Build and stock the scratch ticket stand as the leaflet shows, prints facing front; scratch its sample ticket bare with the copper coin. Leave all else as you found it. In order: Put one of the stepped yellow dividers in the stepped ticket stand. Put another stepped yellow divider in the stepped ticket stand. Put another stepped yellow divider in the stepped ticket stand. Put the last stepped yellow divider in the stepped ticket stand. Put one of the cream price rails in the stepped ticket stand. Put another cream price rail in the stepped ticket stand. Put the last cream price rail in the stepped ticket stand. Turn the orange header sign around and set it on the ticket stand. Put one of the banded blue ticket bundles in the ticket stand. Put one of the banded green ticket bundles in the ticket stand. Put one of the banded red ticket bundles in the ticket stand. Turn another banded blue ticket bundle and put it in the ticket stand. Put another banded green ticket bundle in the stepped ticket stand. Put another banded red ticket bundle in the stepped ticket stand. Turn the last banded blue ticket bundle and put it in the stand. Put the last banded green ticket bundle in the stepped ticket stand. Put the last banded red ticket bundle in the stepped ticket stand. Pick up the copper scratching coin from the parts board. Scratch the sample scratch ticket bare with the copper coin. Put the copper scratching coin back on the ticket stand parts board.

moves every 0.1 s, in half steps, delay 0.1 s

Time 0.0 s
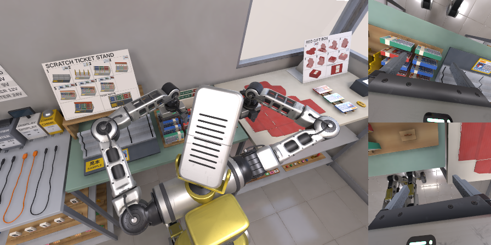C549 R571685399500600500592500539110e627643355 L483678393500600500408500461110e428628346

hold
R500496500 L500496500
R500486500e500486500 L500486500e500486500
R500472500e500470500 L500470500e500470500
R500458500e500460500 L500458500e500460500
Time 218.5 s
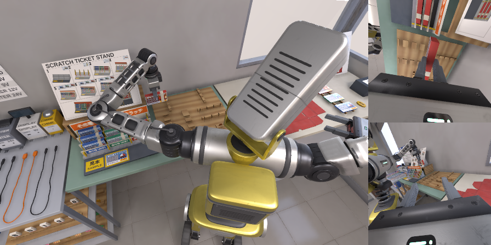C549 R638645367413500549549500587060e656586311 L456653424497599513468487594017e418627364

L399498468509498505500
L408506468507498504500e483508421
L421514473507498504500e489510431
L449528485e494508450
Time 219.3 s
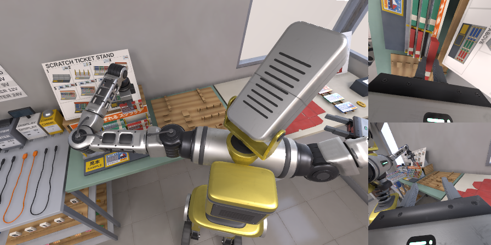C549 R638645367413500549549500587060e656586311 L427662415493598520467478592017e412629337

L503552499e499500486
L500550500e498500492
L500546500e499500493
L500528500e499500495
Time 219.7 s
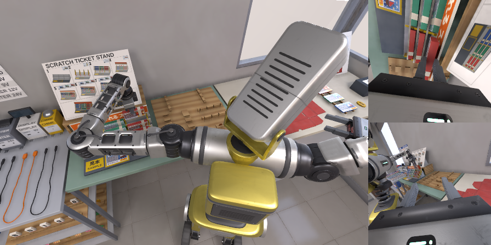C549 R638645367413500549549500587060e656586311 L427672415493598520467479592017e412629335

hold
hold
hold
hold
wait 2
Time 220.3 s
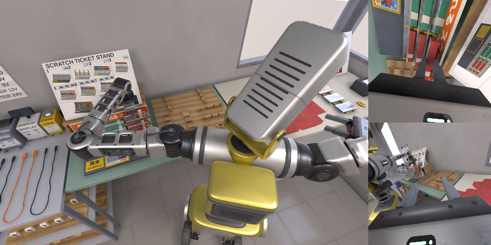C549 R638645367413500549549500587060e656586311 L427676415493598521467478592017e412629334

L500506500500502500500
L500512500
L500516500
L500516500
L501514498
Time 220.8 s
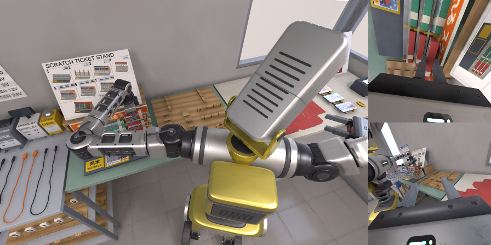C549 R638645367413500549549500587060e656586311 L427678415493598520468479592017e412629334

L501512498
hold
hold
hold
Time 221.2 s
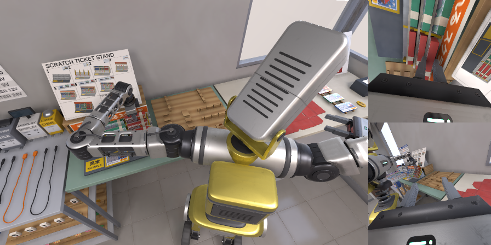C549 R638645367413500549549500587060e656586311 L428680415493598521468478592017e412629334

L500500500500500500510
L500500500500500500505
hold
hold
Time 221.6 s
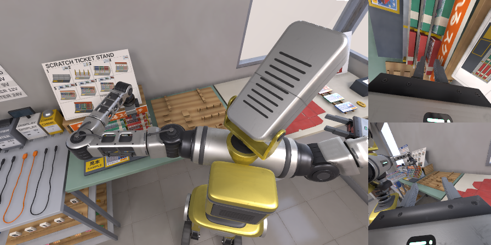C549 R638645367413500549549500587060e656586311 L428680415493598521468478592022e412629334

L499488497
L502464492
L523466492
L553492500498500499500
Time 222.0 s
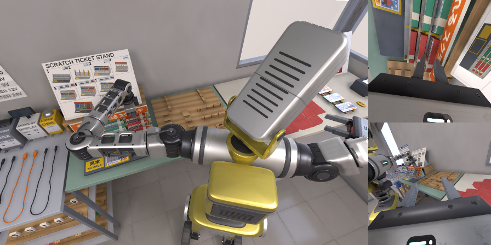C549 R638645367413500549549500587060e656586311 L428676414493598521468478592022e412629333

L581516507496502500500
L598524510494502499500
L605526509494500499500
L608526509495500497500
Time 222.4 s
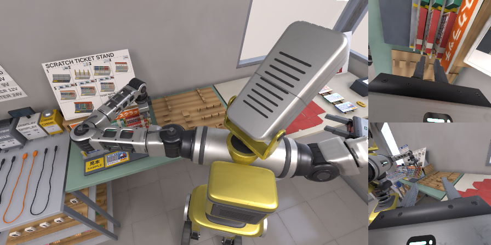C549 R638645367413500549549500587060e656586311 L446679415494598518468481593022e413629341

L610526510495502497500
L610526510495502497500
L607526510495500497500
L605526509495500497500e542506595
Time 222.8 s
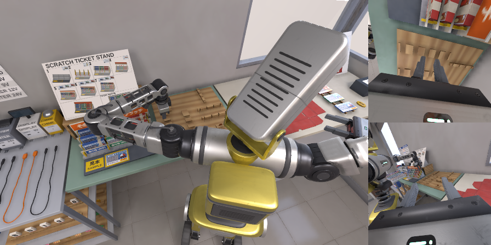C549 R638645367413500549549500587060e656586311 L473685417496599513468486594022e419631365

L608526509495500497500e551502596
L608524509495502497500e562506593
L608526509495502497500
L607526510495500497500
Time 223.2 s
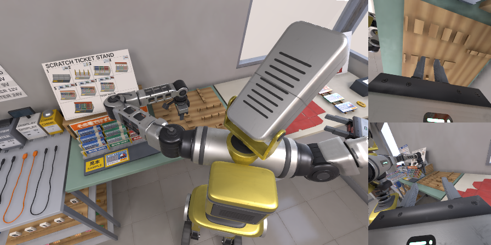C549 R638645367413500549549500587060e656586311 L493690419497600509469490595022e428632381

L607526510497500498500
L608526509497502498500
L606526508495502497500
L606524508495502497500
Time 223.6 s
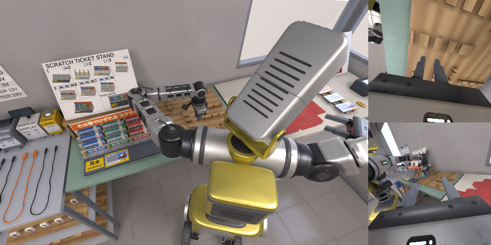C549 R638645367413500549549500587060e656586311 L517696421498600506469494595022e446636398

L607524510495500497500e598514542
L607526510495500497500
L596524509497502498500
L579518506497502498500
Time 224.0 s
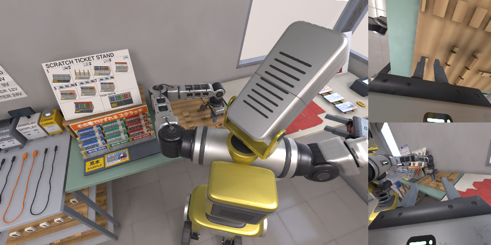C549 R638645367413500549549500587060e656586311 L540702423499600501470499595022e467640407

L552510506
L521504503
hold
hold
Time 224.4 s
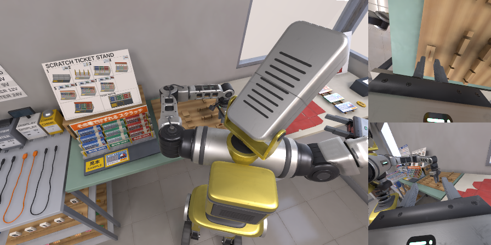C549 R638645367413500549549500587060e656586311 L549704424500600500470500595022e479642409

hold
hold
L500526500500500500493
L500550500500498500492
L503552499
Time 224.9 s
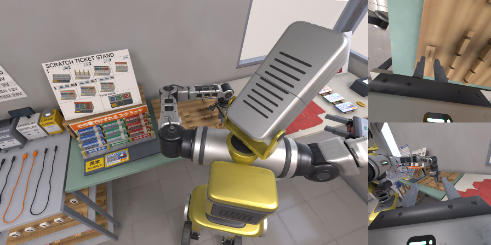C549 R638645367413500549549500587060e656586311 L549705424500600500470500595016e479643409

L502540501
L500522500
hold
hold
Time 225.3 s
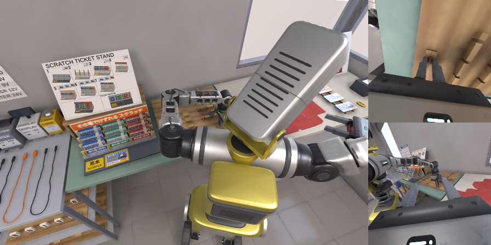C549 R638645367413500549549500587060e656586311 L549714424500600500469500595014e480648408

L500500500500500500486
hold
hold
hold
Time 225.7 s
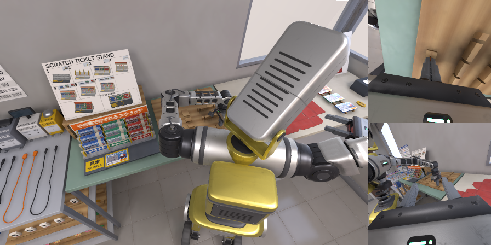C549 R638645367413500549549500587060e656586311 L549714424500600500469500595001e480648408

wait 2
L498464499e493474505
L490432497
L460434486
L427458474
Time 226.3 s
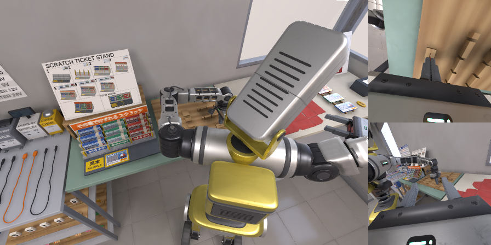C549 R638645367413500549549500587060e656586311 L548707423500600500469500595001e478643408

L406478467
L401488464
L399494463
L397494462
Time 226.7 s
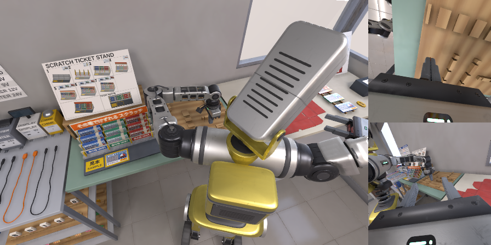C549 R638645367413500549549500587060e656586311 L530701417500600501469500595001e459640404

L396494464
L398494465500498500500
L399494463e411480422
L397494462e417478411
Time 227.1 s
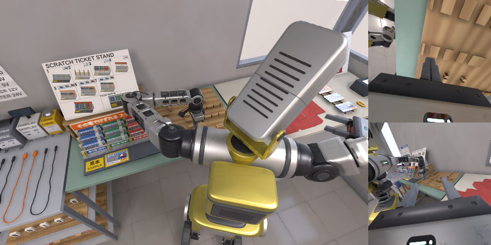C549 R638645367413500549549500587060e656586311 L508699409501600501469499595001e438638391

L397494462e425480402
L397494462
L399492463
L399492463497498501500
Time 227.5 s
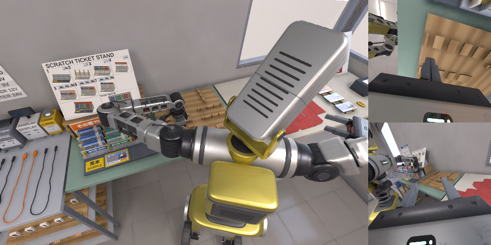C549 R638645367413500549549500587060e656586311 L486698401501600501469499595001e421633369

L398492465
L400492466
L399494463e490482381
L399494463
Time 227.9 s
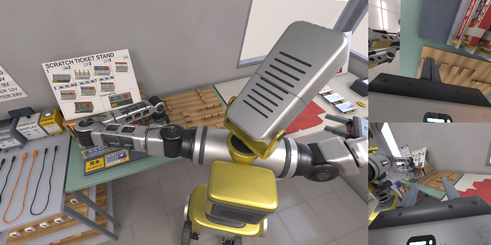C549 R638645367413500549549500587060e656586311 L464696393501600500468500595001e413628343

L398492465
L398492465
L399492463e519488419
L399494463e521494431
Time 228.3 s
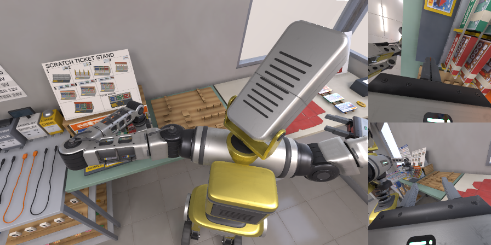C549 R638645367413500549549500587060e656586311 L441694385501600500468500595001e414624320

L398494465500498500500e520492440
L398492465e519492451
L401492464e515494465
L407496465e511498476
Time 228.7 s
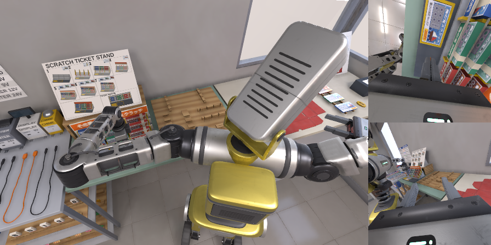C549 R638645367413500549549500587060e656586311 L419693377501600500467500594001e419622307

L427506474e506502485
L454516483e501504498
L479514493501500503500e500504500
L494506499
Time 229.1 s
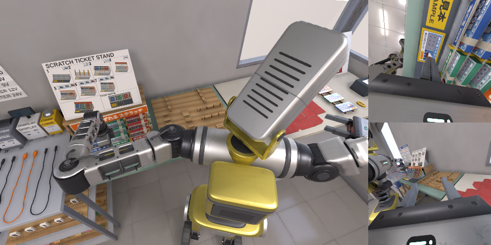C549 R638645367413500549549500587060e656586311 L403694371501600500467500594001e420623303

hold
hold
hold
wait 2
L485524503497500505500
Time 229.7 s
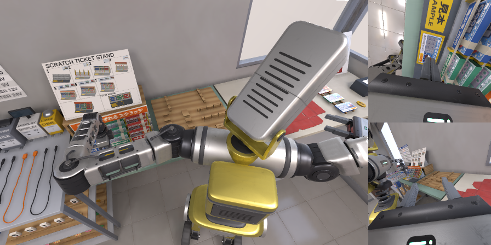C549 R638645367413500549549500587060e656586311 L403695371500600501467500594001e420623303

L466548503495500513500
L455562506493500517500
L453564505493500517500
L463552504497500514500
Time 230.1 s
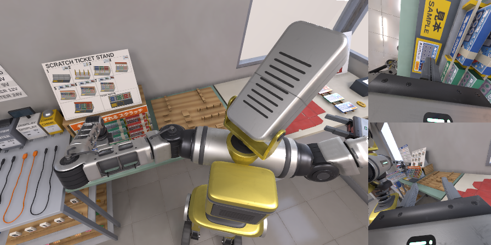C549 R638645367413500549549500587060e656586311 L397703372493600497467500594001e418623308

L476536502499500511500e493510521
L488524500e496508511
L497516501e497508510
L500508500
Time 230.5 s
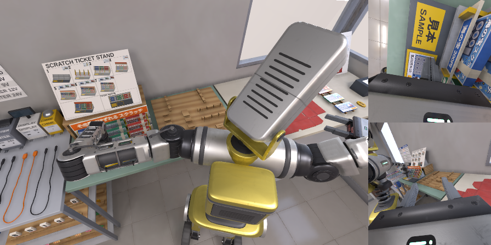C549 R638645367413500549549500587060e656586311 L391712373485599495466500594001e416625314

hold
hold
hold
L503506495
L504506489
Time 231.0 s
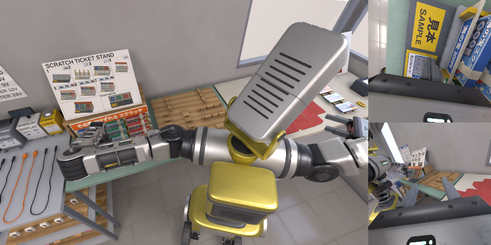C549 R638645366413500549549500587060e656586311 L391713373485599495466500594001e416625314

L508506482
L508506477
L507506479
L507506479
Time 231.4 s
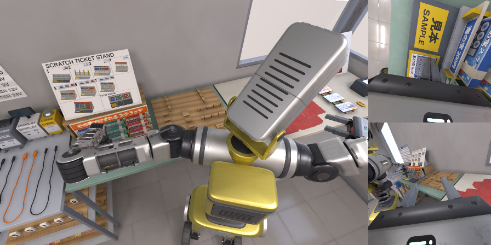C549 R638645367413500549549500587060e656586311 L392713371484599496467499594001e417624311

L507506479
L508506477
L507506476
L506506478
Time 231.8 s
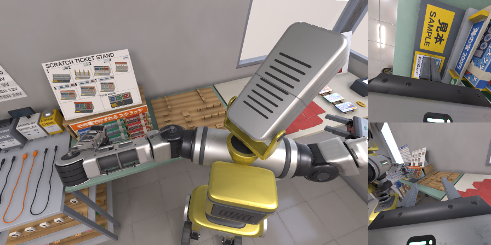C549 R638645367413500549549500587060e656586311 L393713367485599496467499594001e418623309

L507506479
L508506482
L505506491
L502506504
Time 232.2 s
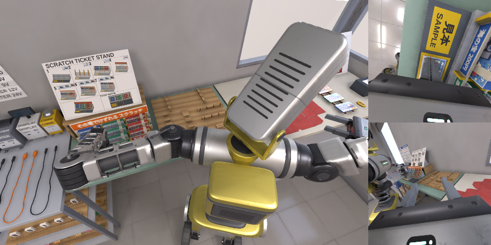C549 R638645367413500549549500587060e656586311 L394713364484599496467499594001e419622306

L498506512e494508510
L496506519e493514512
L494506519e492510518
L494506519
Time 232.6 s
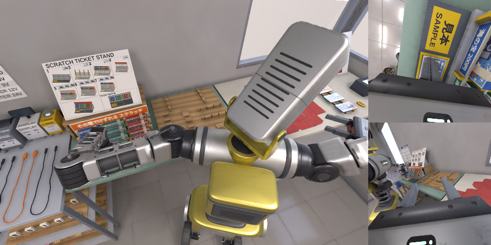C549 R638645366413500549549500587060e656586311 L394713366485599494466500594001e418624308

L494506519
L493506521
L493506521
L494506519
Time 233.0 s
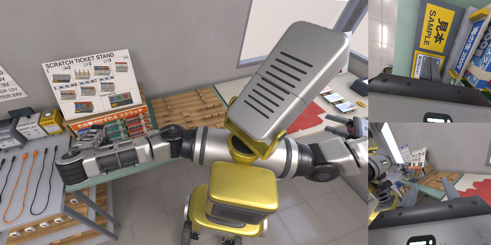C549 R638646366413500549549500587060e656586311 L393713369485599494466501594001e417624311

L494506519
L496506519
L501506507
L504506498
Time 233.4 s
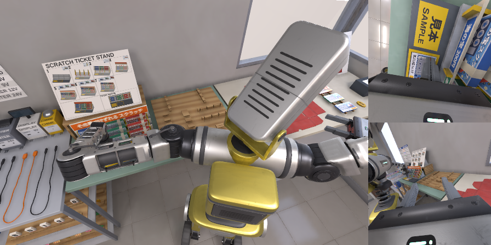C549 R638645366413500549549500587060e656586311 L392713372485599494466501594001e416625314

L506506490
L510506483
L510506478
L508506477
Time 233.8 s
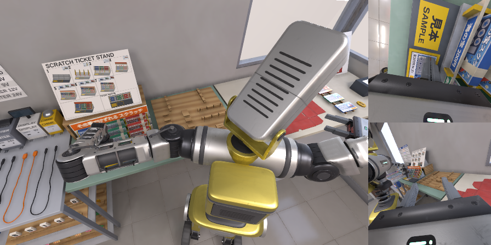C549 R638645367413500549549500587060e656586311 L393713371485599496467499594001e417624311

L506506478
L506506478
L507506476
L507506476e506502485
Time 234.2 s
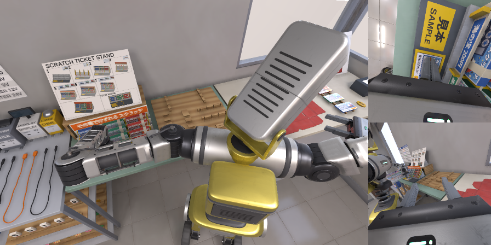C549 R638645367413500549549500587060e656586311 L394713368485599496467499594001e418623308

L508506477
L509506480
L505506491
L501506503
